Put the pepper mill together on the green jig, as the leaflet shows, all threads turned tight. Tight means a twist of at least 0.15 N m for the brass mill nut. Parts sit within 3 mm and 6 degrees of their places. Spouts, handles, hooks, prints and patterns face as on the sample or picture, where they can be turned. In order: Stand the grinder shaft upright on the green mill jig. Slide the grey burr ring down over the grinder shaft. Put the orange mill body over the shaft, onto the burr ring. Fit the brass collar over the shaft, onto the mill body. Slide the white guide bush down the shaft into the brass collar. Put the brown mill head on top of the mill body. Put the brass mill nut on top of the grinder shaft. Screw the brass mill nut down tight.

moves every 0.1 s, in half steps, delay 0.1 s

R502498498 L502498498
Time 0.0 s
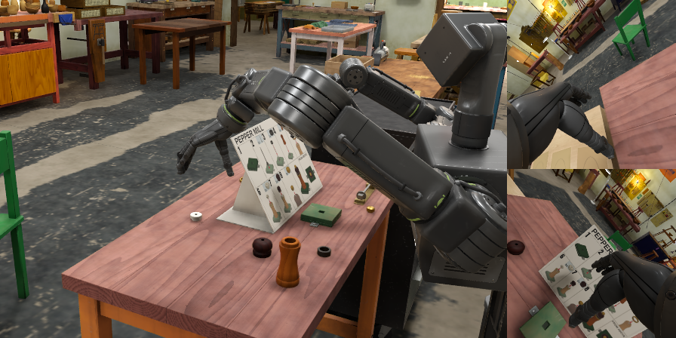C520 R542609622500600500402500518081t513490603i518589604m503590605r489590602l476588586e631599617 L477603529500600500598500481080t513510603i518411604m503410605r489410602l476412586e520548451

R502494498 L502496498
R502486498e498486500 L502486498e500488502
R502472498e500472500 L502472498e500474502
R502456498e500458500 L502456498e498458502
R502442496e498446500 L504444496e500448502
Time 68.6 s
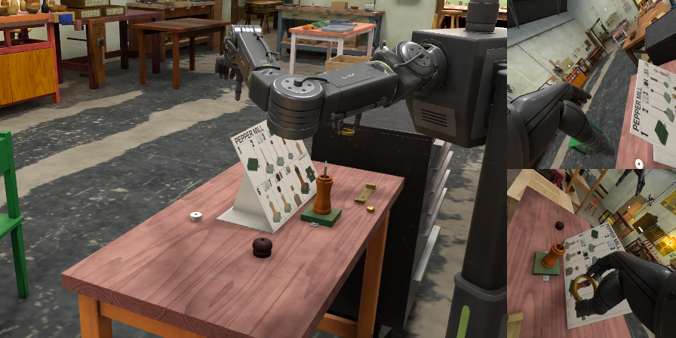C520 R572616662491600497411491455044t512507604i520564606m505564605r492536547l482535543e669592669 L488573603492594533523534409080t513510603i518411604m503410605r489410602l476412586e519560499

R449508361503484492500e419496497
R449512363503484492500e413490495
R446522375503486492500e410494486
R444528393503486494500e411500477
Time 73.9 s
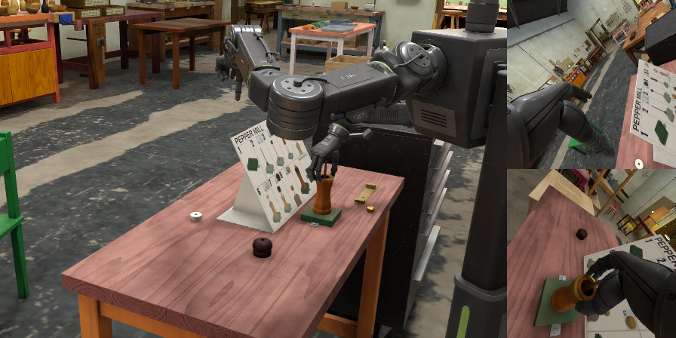C520 R554641627500600500418500442044t512507604i520564606m505564605r492536547l482535543e644599661 L488573603492594533523534409080t513510603i520411604m505410605r491467566l482467569e519560499

Lr500500496l500499494
Rt501509500i499495499m500496499 Lr501500498
Rt500501500i500499500m500499500
Rt500499500i500501500m500501500 Ll501500499
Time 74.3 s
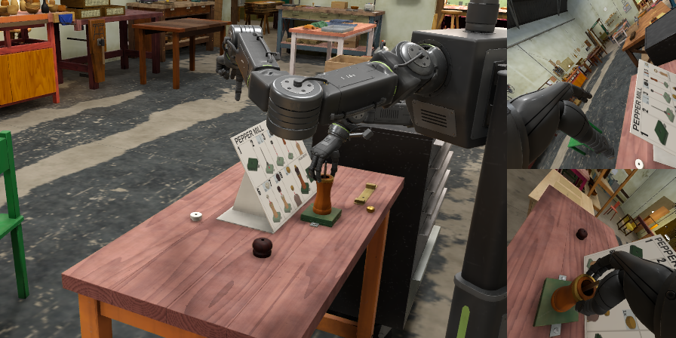C520 R554641627500600500418500442044t512507604i520564606m505564605r492536547l482535543e644599661 L488573603492594533523534409080t513511603i520411604m505410605r491466556l481467551e519560499

Rt500499500i500502500m500502500 Lr500500499
Rt500499500i500503500m500503500
Rt500498500i500503500m500503500
Rt500494500i500511500m500510500r500499502l500499502
Rt500493500i500512500m500511500r500499503l500499504
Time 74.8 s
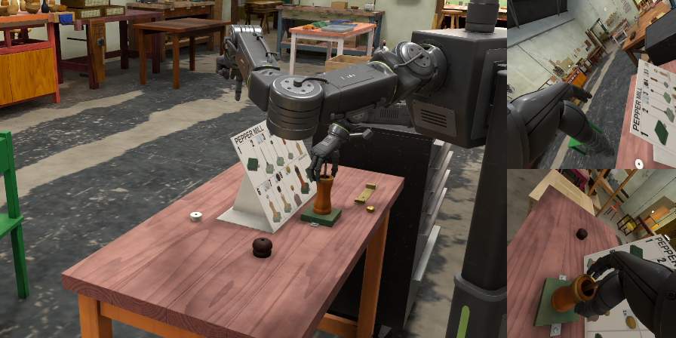C520 R554641627500600500418500442051t512504604i520568606m505568605r492536547l482534543e644599661 L488573603492594533523534409080t513511603i520411604m505410605r492466555l482467550e519560499

Rt501496500i500509499
Rt501500500r500499505
Rl500500501
Rr500500504l500500501
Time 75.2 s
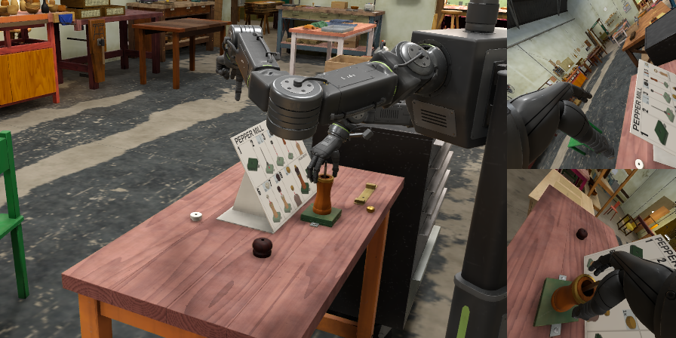C520 R554641627500600500418500442066t513499604i520578605m505578605r492534552l482533547e644599661 L488573603492594533523534409080t513511603i520411604m505410605r492466555l482467550e519560499

R504492500r500500502l500500501
R504480500l500500501
R504456500l501499503
R502426500
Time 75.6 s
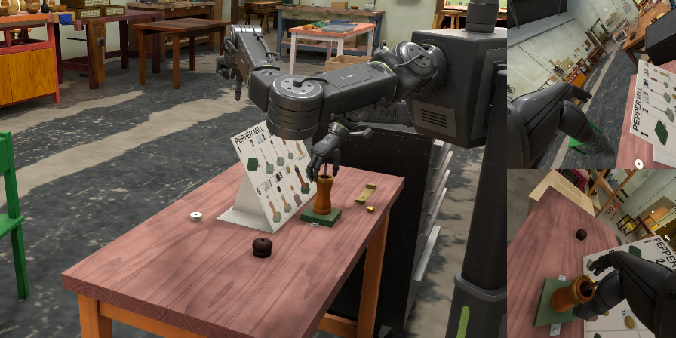C520 R554639627500600500418500442066t513500604i520579605m505578605r492534555l482533548e644599661 L488573603492594533523534409080t513511603i520411604m505410605r492466555l482467550e519560499

R512414503t500505500i500494500m500495500
R533430510t500511500i500488500m500489500
R558472520t500512500i500488500m500488500
R579526528t500505500i500498500m500498499l500500499
